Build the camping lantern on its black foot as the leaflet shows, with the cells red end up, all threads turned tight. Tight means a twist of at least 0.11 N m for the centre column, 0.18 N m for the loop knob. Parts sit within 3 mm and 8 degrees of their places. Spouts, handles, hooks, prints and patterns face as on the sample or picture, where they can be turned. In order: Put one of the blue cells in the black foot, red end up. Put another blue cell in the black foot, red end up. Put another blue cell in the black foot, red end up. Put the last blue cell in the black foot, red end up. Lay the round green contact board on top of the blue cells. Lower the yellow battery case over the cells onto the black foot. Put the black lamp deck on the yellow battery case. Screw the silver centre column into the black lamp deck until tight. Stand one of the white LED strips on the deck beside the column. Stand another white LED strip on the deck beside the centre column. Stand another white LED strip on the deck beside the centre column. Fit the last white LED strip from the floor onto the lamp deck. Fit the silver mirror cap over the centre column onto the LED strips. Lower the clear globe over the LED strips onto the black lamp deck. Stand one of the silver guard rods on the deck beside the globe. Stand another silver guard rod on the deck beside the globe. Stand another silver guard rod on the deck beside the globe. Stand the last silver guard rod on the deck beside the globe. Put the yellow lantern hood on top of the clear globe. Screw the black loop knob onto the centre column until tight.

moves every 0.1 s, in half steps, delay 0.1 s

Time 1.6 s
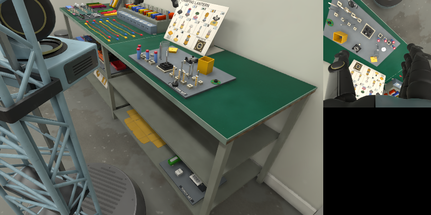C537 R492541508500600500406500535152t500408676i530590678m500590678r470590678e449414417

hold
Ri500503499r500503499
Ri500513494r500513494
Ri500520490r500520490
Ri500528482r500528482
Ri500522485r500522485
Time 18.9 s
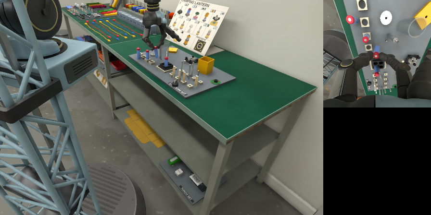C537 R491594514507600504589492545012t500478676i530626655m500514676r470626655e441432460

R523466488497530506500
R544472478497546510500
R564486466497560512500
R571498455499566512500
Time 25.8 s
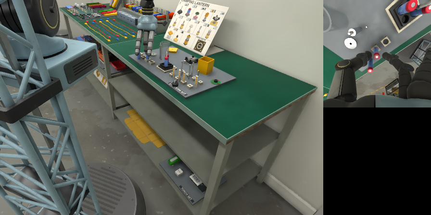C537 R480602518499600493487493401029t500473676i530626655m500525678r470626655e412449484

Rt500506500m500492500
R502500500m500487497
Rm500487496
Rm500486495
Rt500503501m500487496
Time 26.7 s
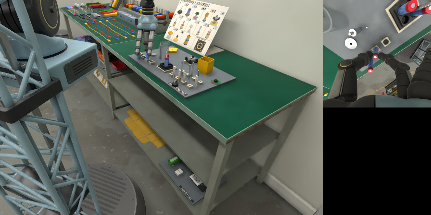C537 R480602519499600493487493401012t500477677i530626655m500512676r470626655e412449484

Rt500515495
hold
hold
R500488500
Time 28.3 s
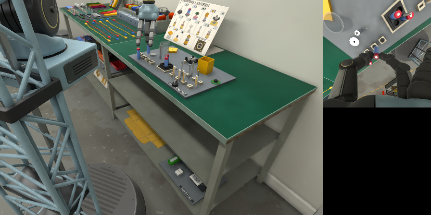C537 R485586516499600494486494401011t500479677i530626655m500514676r470626655e411440475

R582428442504504502500
R593438433
R591450431504502500500
R580472440504502500500
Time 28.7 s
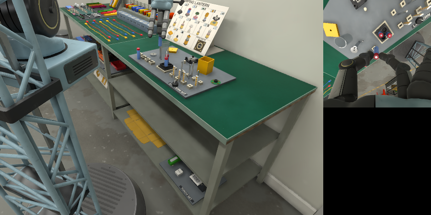C537 R503573503498600496485496401011t500479677i530626655m500514676r470626655e421433467

R564496448504504500500
R542524462
R525546474
R507568487
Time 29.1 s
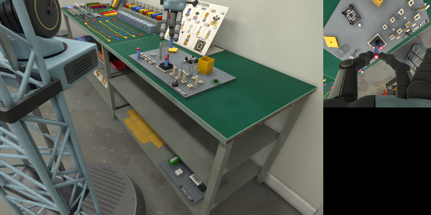C537 R513576495498600498483498401011t500479677i530626655m500514676r470626655e430434467

R497580494502502500500
R492572497
R494554499
R494536501
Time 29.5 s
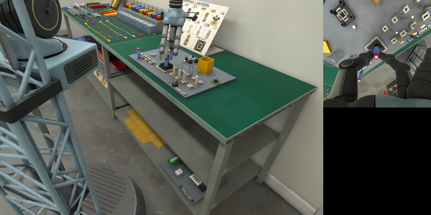C537 R512592494497600499482499402011t500479677i530626655m500514676r470626655e435440472

R496526502
hold
hold
hold
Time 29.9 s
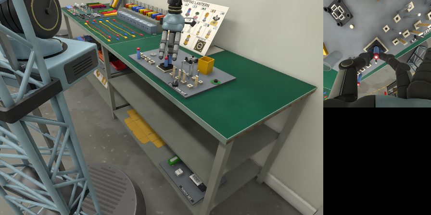C537 R511594494497600499482499402011t500479677i530626655m500514676r470626655e436441473

hold
R500502500
R498504500
R498510500
R500512500
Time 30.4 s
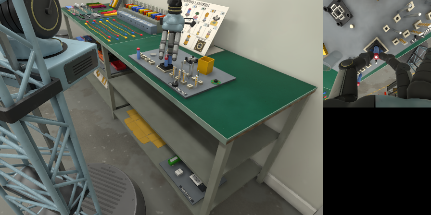C537 R511595494497600499482499402011t500479677i530626655m500514676r470626655e436442473

R502514498
R502514498
R500516500
R500516502
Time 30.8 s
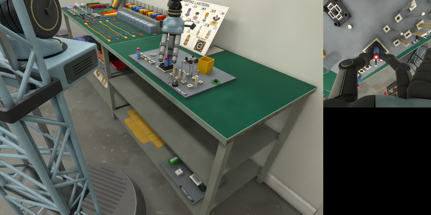C537 R511598494497600499482499402011t500479677i530626655m500514676r470626655e438444475

R500514500
R500512500
R498508500
hold
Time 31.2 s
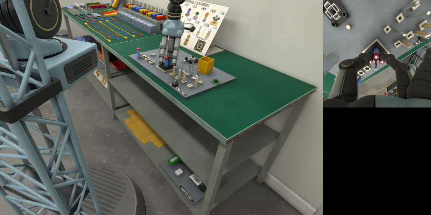C537 R511601494497600499482499402011t500479677i530626655m500514676r470626655e439445476

hold
hold
Rt500487500m500507499
Rt500487499
Rt500488498m500507499
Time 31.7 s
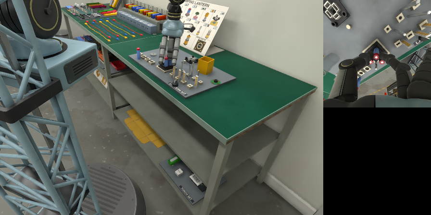C537 R511601494498600499482499402016t500476676i530626655m500515675r470626655e439445476

Rt500492499m500510501
Rt500501500m500507502
Rt500505501m500504503
Rm500500502
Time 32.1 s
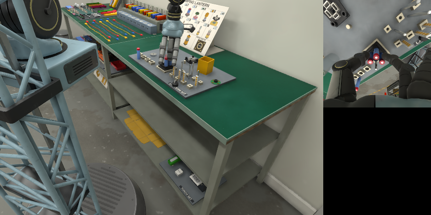C537 R511601494497600499482499402034t500468676i530626655m500525676r470626655e439445476

hold
Rt500503500
hold
hold
R500484500
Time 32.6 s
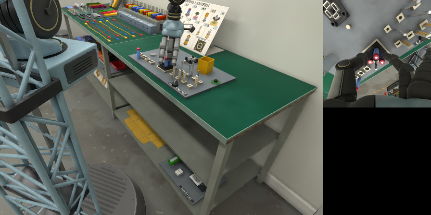C537 R511601494497600499482499402028t500473676i530626655m500525678r470626655e439445476

R500466500
R494444503500498498500e467474485
R487434509
R472438521498496500500
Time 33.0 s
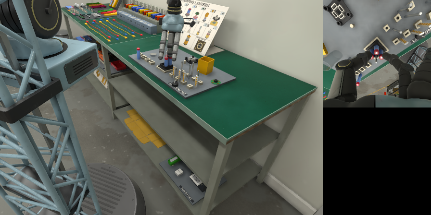C537 R509589495498600500483499401028t500473676i530626655m500525678r470626655e433440472

R454452534496494500500
R430472553496492500500
R409486567496492500500
R398502574494492499500
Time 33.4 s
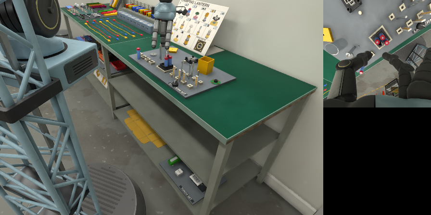C537 R497584504499600497488497401028t500473676i530626655m500525678r470626655e420436471

R396514576494492499500
R398524574496492500500
R407528567498494500500
R426532553498494500500
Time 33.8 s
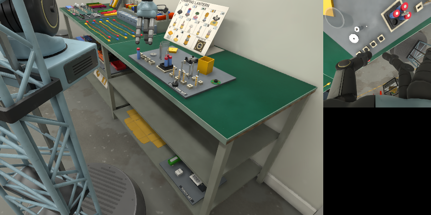C537 R474589521500600494493494400028t500473676i530626655m500525678r470626655e406440476

R446532541498494502500
R465534525498496502500
R480532514
R493528505500498500500
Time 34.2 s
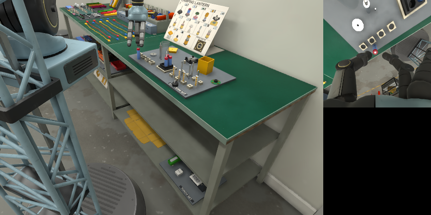C537 R467595525500600492495492400028t500473676i530626655m500525678r470626655e402445480

R500524500
R500522500
R500520500
R500520500
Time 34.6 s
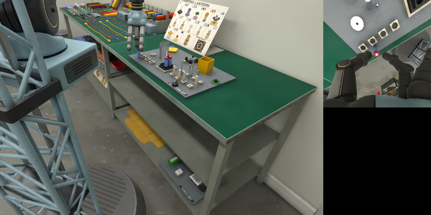C537 R467600525500600492496492400028t500473676i530626655m500525678r470626655e403448482

R502518498
R500512500
R500504500
hold
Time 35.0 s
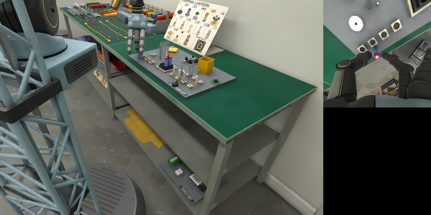C537 R467602525500600492496492400028t500473676i530626655m500525678r470626655e403449484

hold
Rt500506500m500487497
hold
Rm500488497
Rm500489497
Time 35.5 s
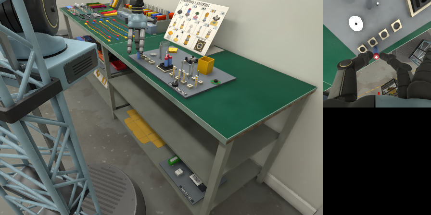C537 R467602525500600492496492400014t500477676i530626655m500515676r470626655e403449484

Rt500504499m500488496
Rt500506498
Rt500509498
Rt500511497
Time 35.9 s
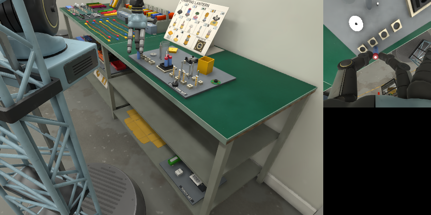C537 R467602525500600492496492400012t500477677i530626655m500513676r470626655e403449484

Rt500513496
Rt500514494
hold
hold
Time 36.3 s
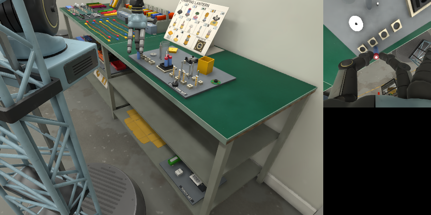C537 R467602525500600492496492400012t500480676i530626655m500515676r470626655e403449484

R500486500
R500472500
R500466500
R500472498
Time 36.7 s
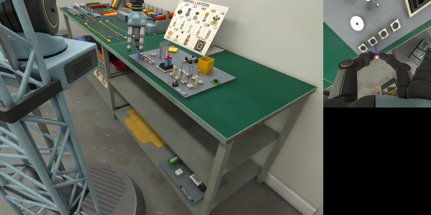C537 R467598525500600492496492400012t500481675i530626655m500516677r470626655e402447482

R500482500
R500492500
hold
hold
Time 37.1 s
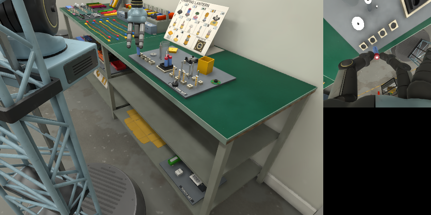C537 R467596525500600492496492400012t500481675i530626655m500516677r470626655e402445480

R507488495500502500500
R516476483
R536468465498504500500
R556470445496508498500
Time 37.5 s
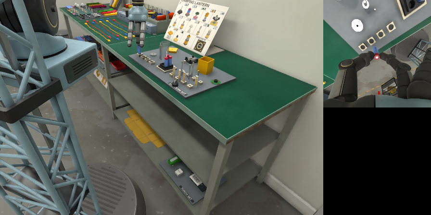C537 R470592522500600492495492400012t500481675i530626655m500516677r470626655e403443478

R576480425496512498500
R589490412496512498500
R593502415494512499500
R586510424494510499500
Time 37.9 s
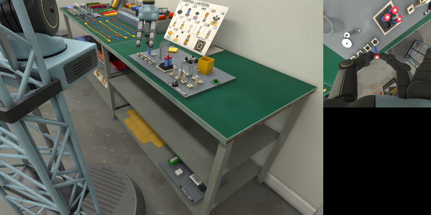C537 R488589506500599489486489402012t500481675i530626655m500516677r470626655e412441476

R572516445496508500500
R556520461498504498500
R538520478498502498500
R523518488
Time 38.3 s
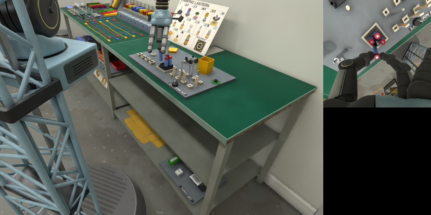C537 R500593497500599487483487402012t500481675i530626655m500516677r470626655e422444479

R513510495
hold
R500500500
hold
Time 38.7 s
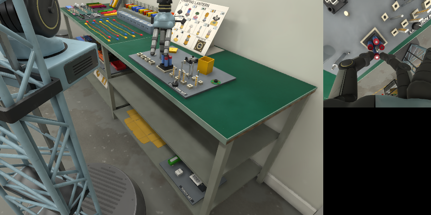C537 R502595496501599487482487402012t500481675i530626655m500516677r470626655e423445479

hold
R500500500
R500504500
R500508500
R500512500
